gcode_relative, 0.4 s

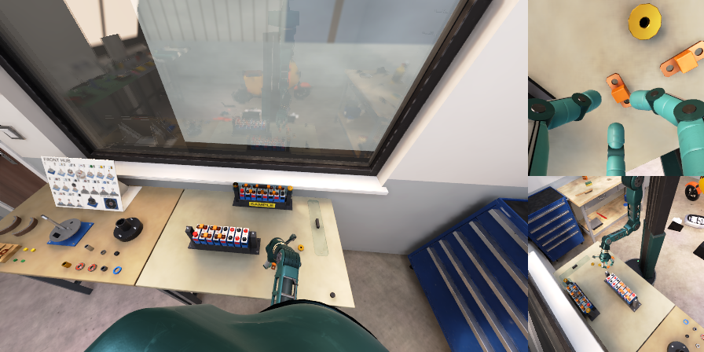R 353 165 895, -2 9 -100, -70 -71 -5, 35, tips 0 -26 152, 22 13 152, -23 13 153. Base. Head 34 46. Camera 97 46 1731, 57 39 -72, 56 -83 0

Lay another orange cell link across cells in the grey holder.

G91 G1 X-0.1 Y-0.3 Z-9.9 A-0.4 B-0.3 C0.0 S34.8
